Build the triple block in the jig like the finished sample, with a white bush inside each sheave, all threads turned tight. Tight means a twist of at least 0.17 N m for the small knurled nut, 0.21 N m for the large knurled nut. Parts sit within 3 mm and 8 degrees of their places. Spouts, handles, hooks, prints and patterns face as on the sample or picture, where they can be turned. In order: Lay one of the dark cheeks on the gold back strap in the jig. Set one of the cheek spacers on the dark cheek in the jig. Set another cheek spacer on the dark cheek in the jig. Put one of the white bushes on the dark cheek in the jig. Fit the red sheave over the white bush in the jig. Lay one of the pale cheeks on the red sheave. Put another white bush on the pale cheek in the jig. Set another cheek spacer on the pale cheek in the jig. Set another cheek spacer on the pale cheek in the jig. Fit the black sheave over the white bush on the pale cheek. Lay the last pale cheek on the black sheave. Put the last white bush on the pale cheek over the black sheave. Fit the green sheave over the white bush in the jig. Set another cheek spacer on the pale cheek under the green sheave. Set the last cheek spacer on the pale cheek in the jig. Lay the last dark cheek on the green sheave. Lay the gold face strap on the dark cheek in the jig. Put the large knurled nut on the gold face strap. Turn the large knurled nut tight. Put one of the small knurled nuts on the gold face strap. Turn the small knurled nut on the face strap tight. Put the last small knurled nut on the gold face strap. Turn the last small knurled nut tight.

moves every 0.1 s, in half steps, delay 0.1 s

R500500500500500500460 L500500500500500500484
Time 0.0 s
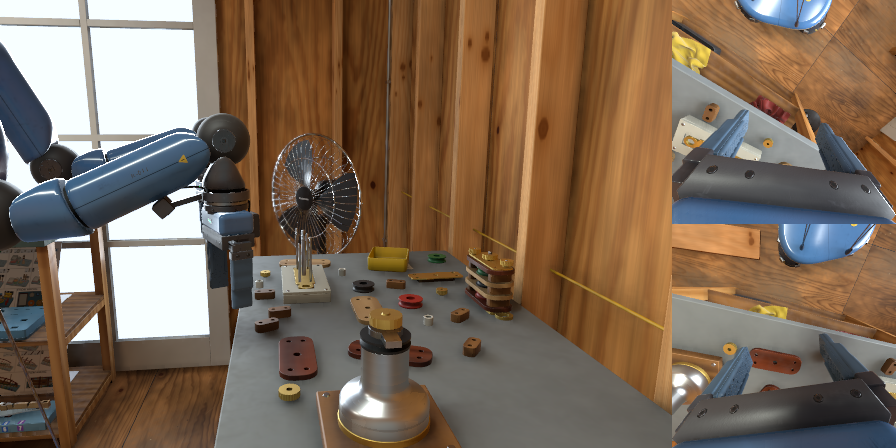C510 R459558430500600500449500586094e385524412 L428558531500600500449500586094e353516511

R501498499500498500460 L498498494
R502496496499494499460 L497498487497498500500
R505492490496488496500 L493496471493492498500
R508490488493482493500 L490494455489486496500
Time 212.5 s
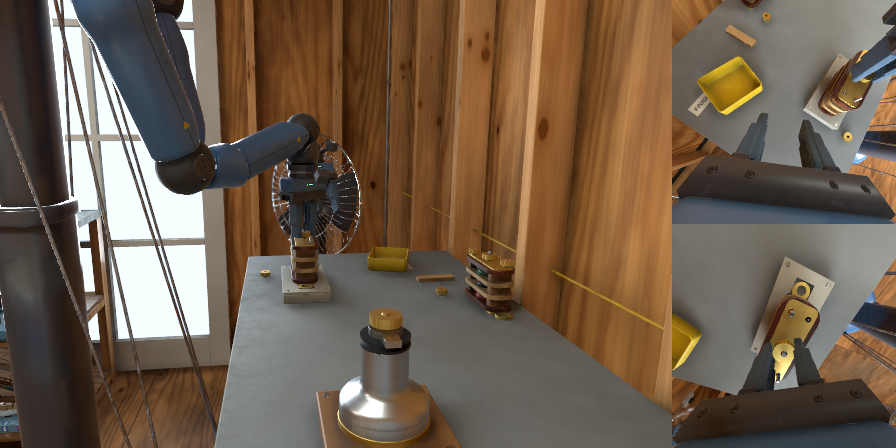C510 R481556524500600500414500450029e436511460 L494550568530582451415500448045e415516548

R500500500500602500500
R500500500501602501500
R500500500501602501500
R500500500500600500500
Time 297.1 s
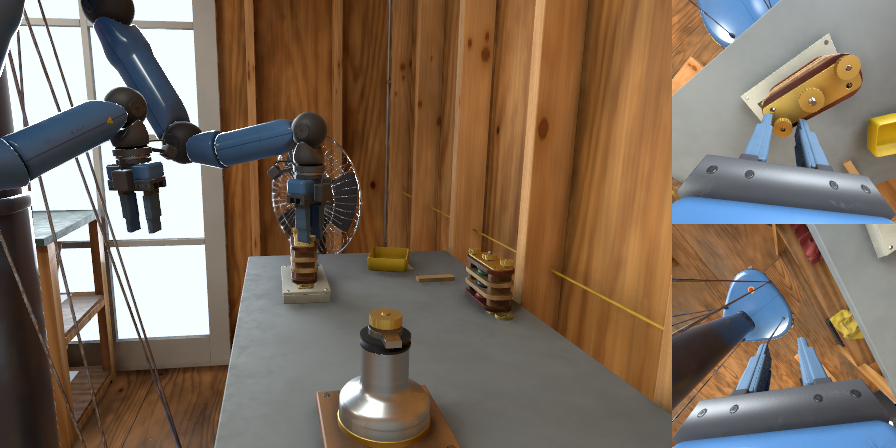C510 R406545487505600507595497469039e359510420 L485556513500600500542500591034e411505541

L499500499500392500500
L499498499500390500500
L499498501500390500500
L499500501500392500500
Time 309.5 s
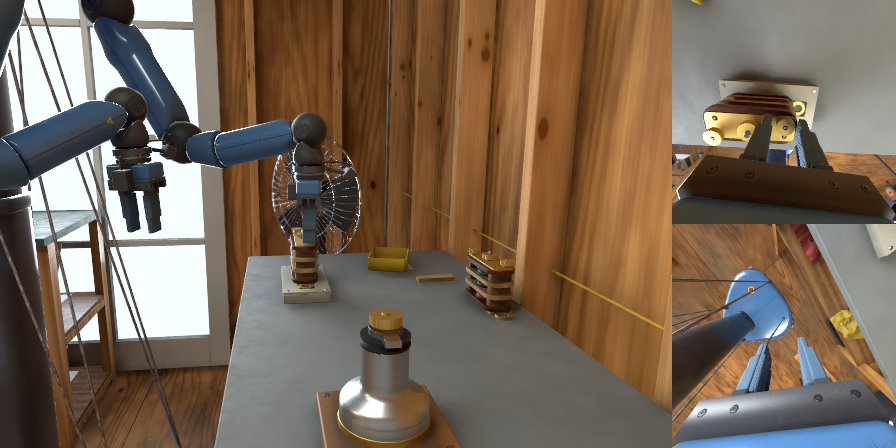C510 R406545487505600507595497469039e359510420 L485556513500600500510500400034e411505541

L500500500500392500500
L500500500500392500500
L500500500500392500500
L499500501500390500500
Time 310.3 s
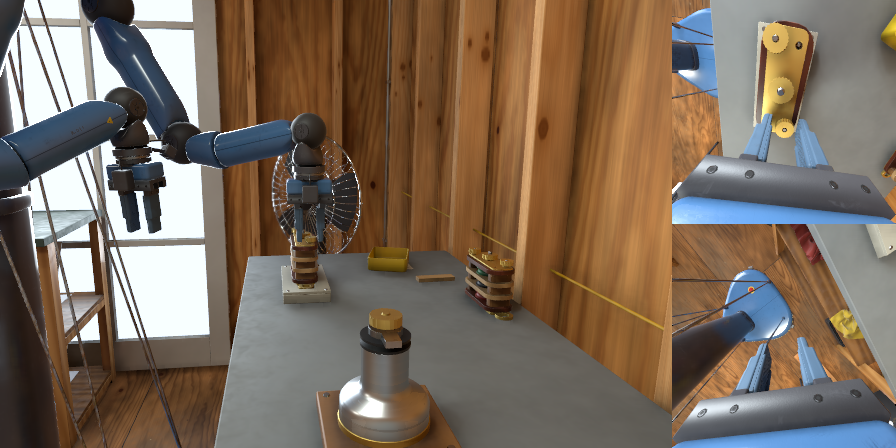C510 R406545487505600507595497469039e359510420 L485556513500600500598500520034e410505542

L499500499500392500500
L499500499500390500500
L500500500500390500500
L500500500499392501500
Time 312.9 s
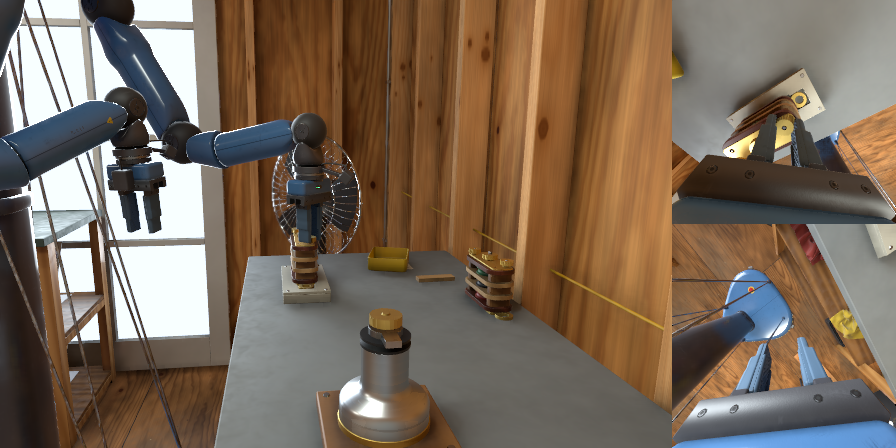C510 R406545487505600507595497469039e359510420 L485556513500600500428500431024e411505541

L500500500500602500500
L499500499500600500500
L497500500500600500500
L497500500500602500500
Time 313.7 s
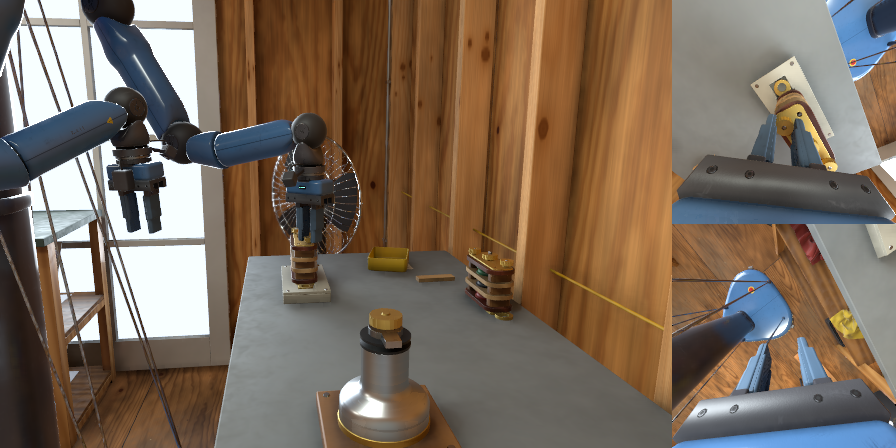C510 R406545487505600507595497469039e359510420 L485556513500600500430500572024e411505541

L497500500500602500500
L499500501500602500500
L499500501500602500500
L497500503500600500500
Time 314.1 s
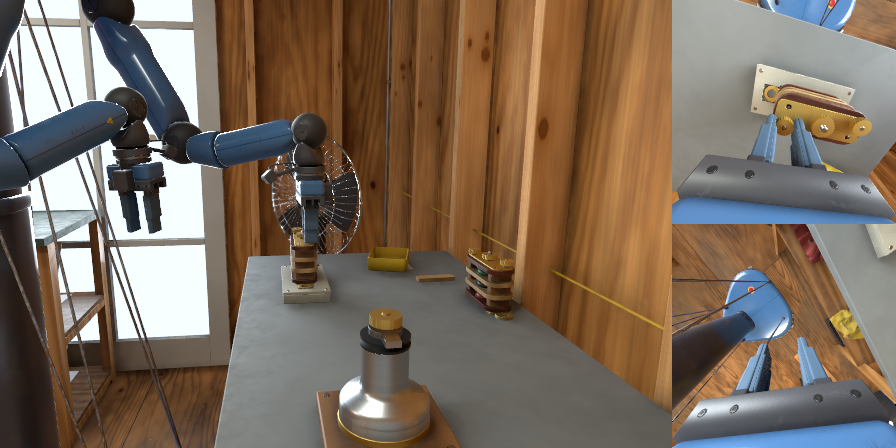C510 R406545487505600507595497469039e359510420 L485556513500600500501500600024e411505541

L497500503500600500500
L497500503501602501500
L498500504501602501500
L498500504500602500500
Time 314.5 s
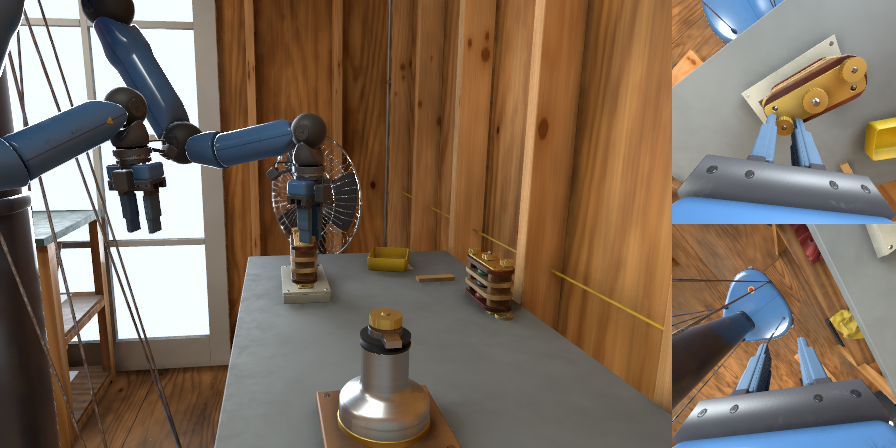C510 R406545487505600507595497469039e359510420 L485556512500600500564500577024e411505541

L498500504500602500500
L498500504501600499500
L498500504501600499500
L500500506501602499500
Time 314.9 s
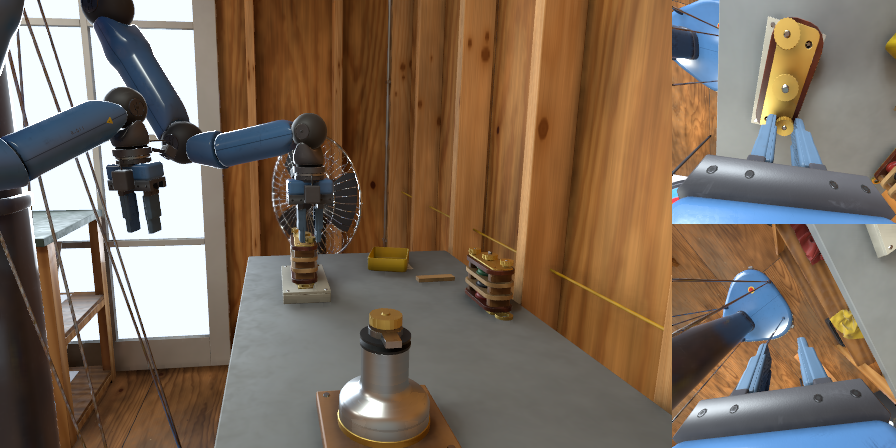C510 R406545487505600507595497469039e359510420 L485556512500600499599500510024e411505541

L500500506501602499500
L500500506501600499500
L500498506503600500500
L501498504501602501500
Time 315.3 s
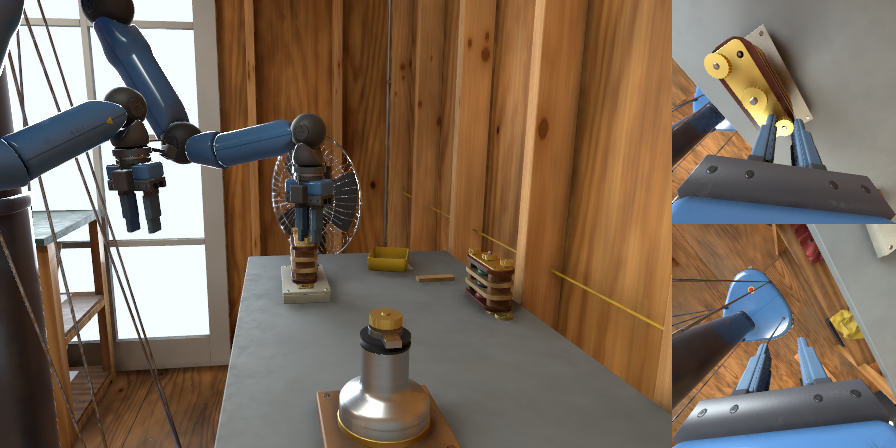C510 R406545487505600507595497469039e359510420 L485556512500600499578500437024e410505541

L501500504500602500510
L500500503500602500500
L500498503501594499500
L501498501500558500500
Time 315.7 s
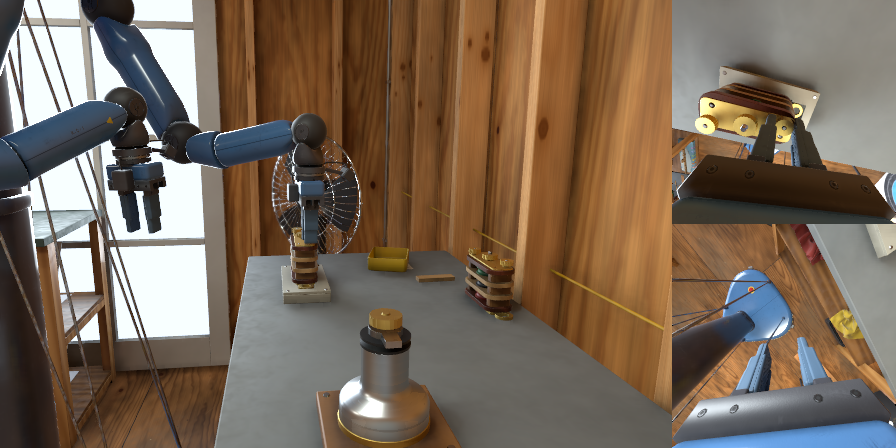C510 R406545487505600507595497469039e359510420 L485557513499600500511500401031e411505541

L500500500500512500500
L500500500500456500500
L500500500500412500500
L500498500500394500500
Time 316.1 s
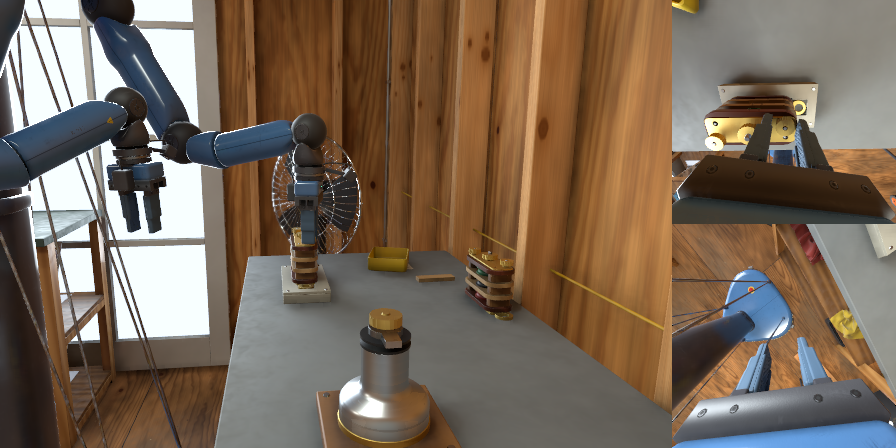C510 R406545487505600507595497469039e359510420 L485556513500600500509500400034e411505541

L500498500500392500500
L500500500500392500500
L500500500500390500500
L500500500500390500500
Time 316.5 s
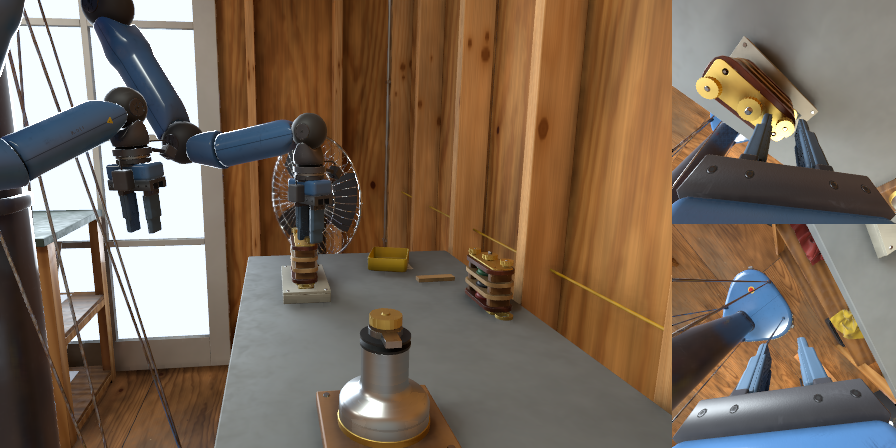C510 R406545487505600507595497469039e359510420 L485556513500600500573500432034e411505541

L500500500500392500500
L500500500500392500500
L500498500500392500500
L499498501500390500500
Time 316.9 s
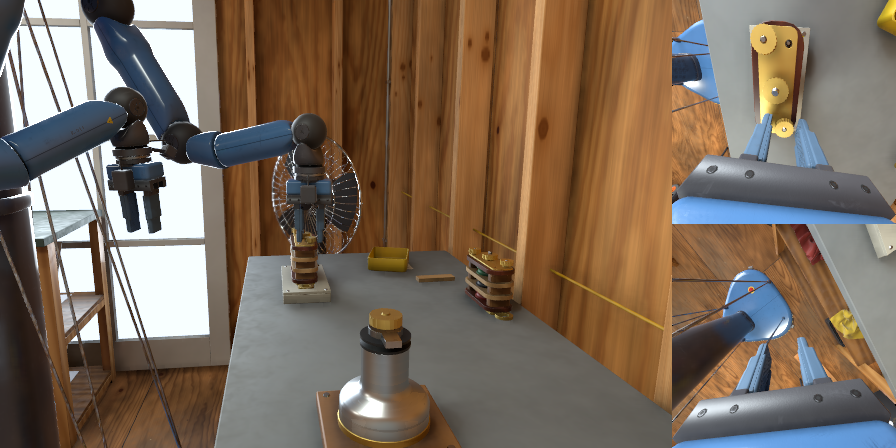C510 R406545487505600507595497469039e359510420 L485556513500600500598500519034e411505541

L499500501500392500500
L500500500500392500500
L499500499500390500500
L499500499500390500500
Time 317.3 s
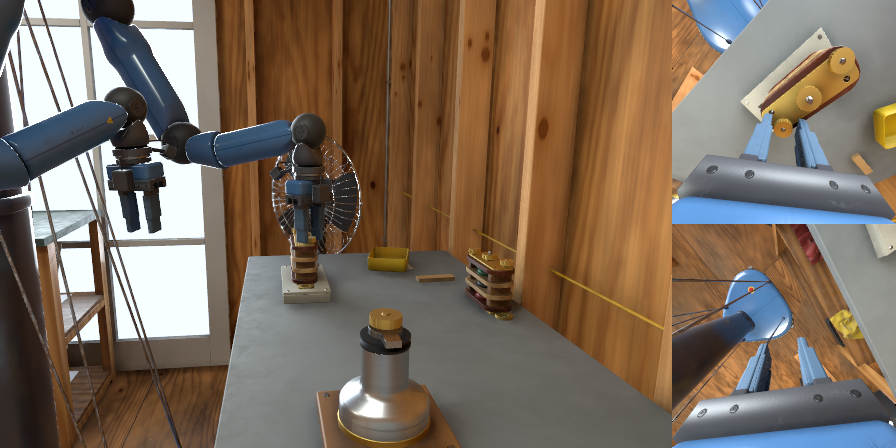C510 R406545487505600507595497469039e359510420 L485556513500600500561500580034e410505542

L500500500500392500500
L500498500500392500500
L500498500500392500500
L500500500500392500500
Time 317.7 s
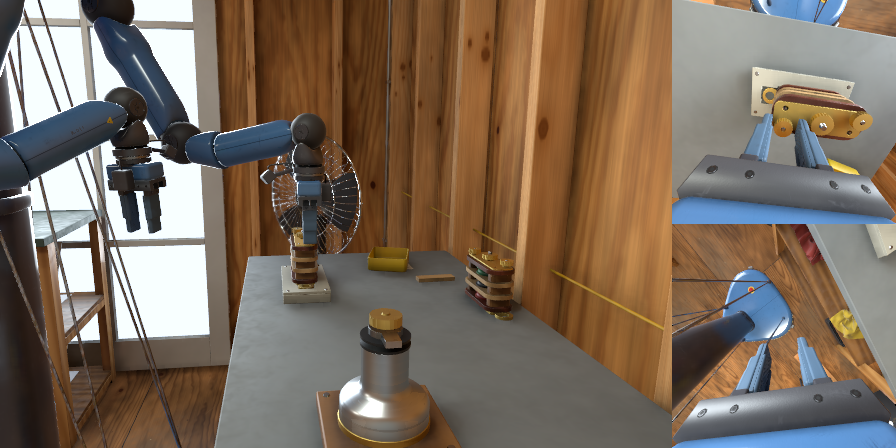C510 R406545487505600507595497469039e359510420 L485556513500600500481500598034e410505541

L500500500500392500500
L500500500500392500500
L500500500499390499500
L500498500499390499500
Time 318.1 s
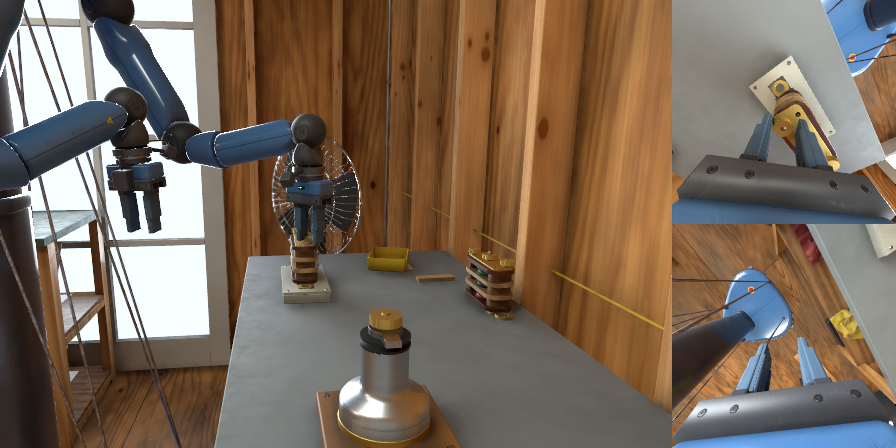C510 R406545487505600507595497469039e359510420 L485556513500600501410500543034e410505541

L499498501500392500500
L499500501500392500500
L500500500500392500477
L500500500500392500500
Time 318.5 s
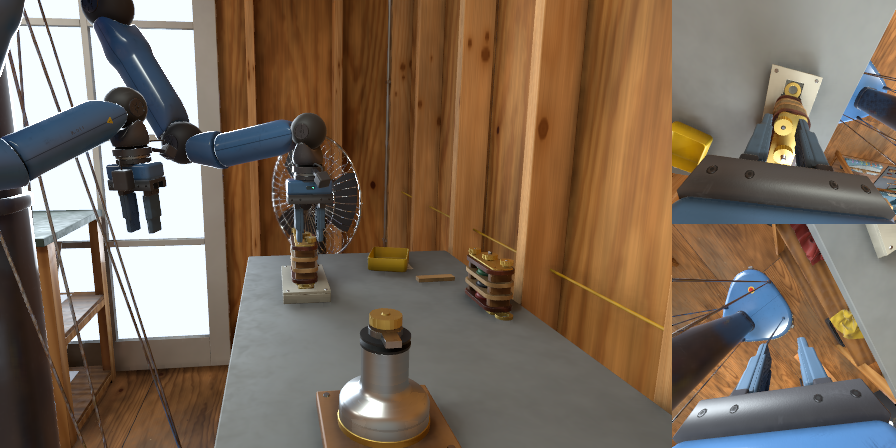C510 R406545487505600507595497469039e359510420 L485556513500600500408500462034e411505541

L500500500500398500500
L500500500500438500500
L500498500500478500500
hold
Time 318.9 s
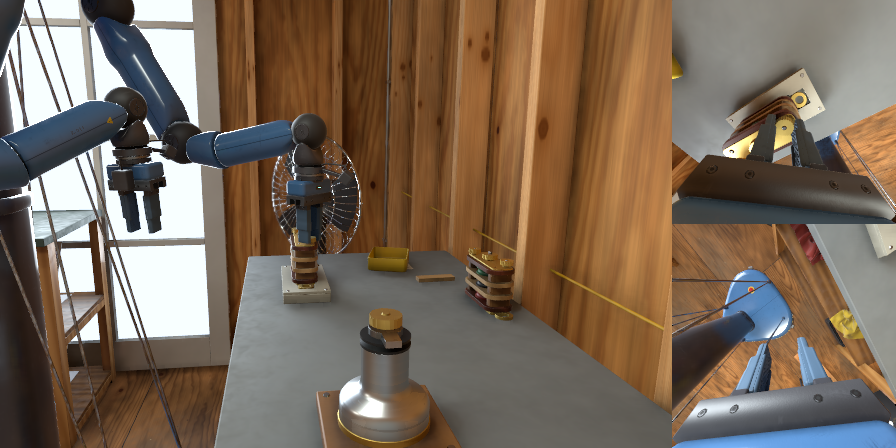C510 R406545487505600507595497469039e359510420 L485556513500600500444500417024e411505541

hold
hold
hold
L500498500500546500500
L500498500500592500500
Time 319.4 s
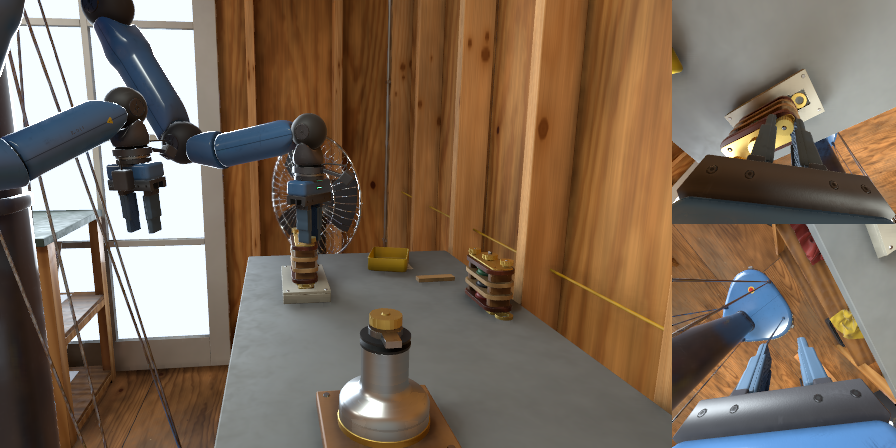C510 R406545487505600507595497469039e359510420 L485556513500600500441500419024e411505541

L500498500500604500500
L500498500500606500500
L499498499500606500500
L499498499500606500500
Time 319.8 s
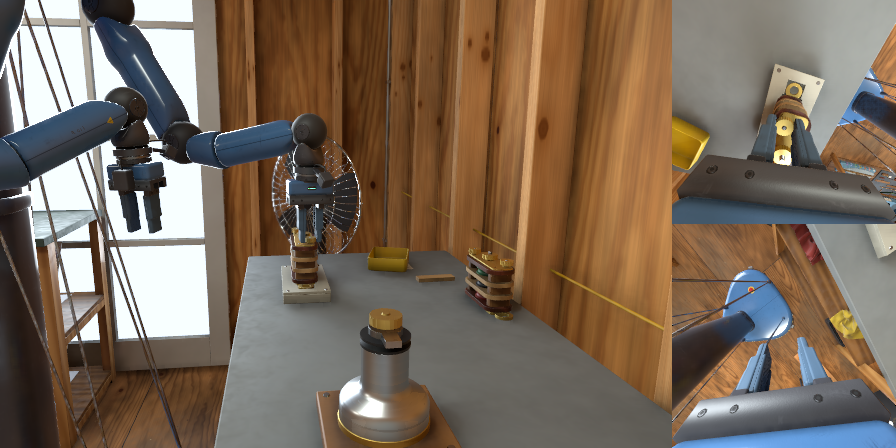C510 R406545487505600507595497469039e359510420 L485557513500600500400500496024e411505541

L499498499500606500500
L497498500500606500500
L497498500500606500500
L499498501499606501500
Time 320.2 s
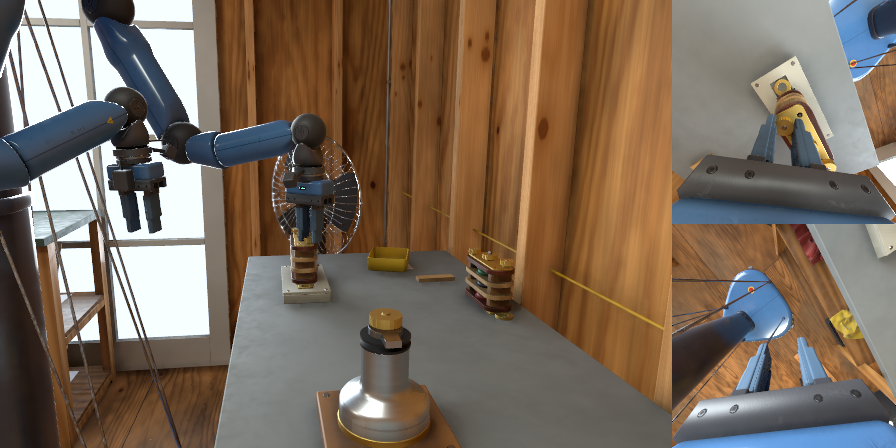C510 R406545487505600507595497469039e359510420 L485557513501600500422500563024e410505541

L499498501500606503500
L499498501501604501500
L499498501500606500500
L497498503500606500500
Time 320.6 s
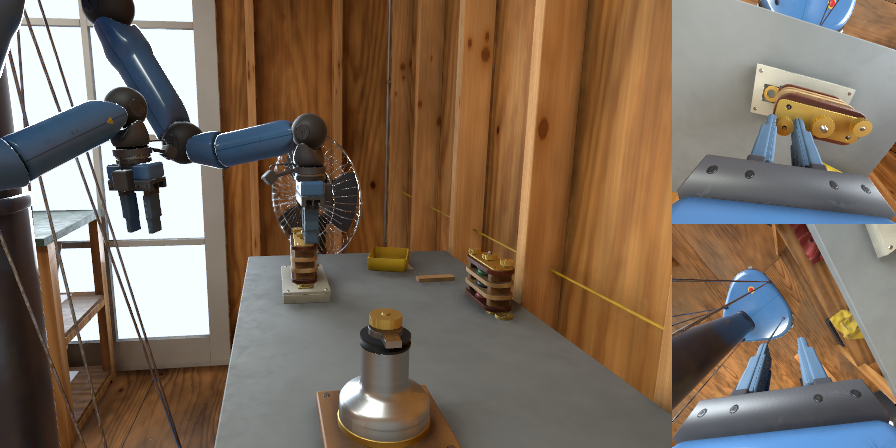C510 R406545487505600507595497469039e359510420 L485557513500600500491500600024e411505541

L497498503500606500500
L497500503500606500500
L497500503500606500500
L498500504501606501500
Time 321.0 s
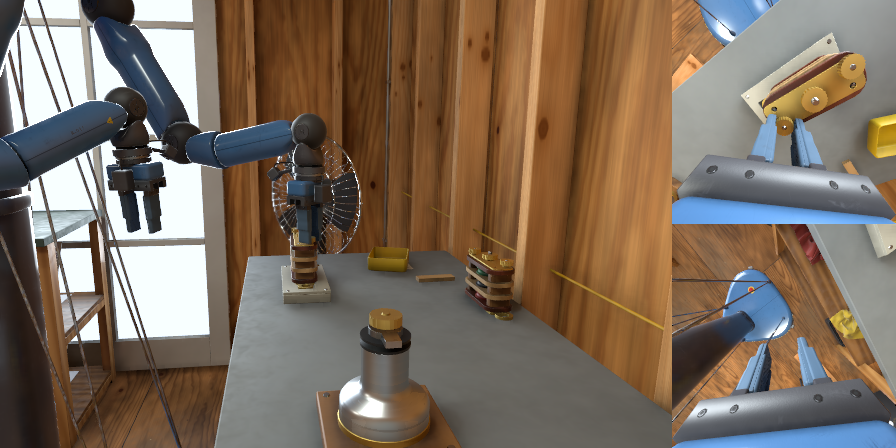C510 R406545487505600507595497469039e359510420 L485557512500600500567500574024e410505541

L498500504501606501500
L498498504500604500500
L498498504501604499500
L498498504501606499500
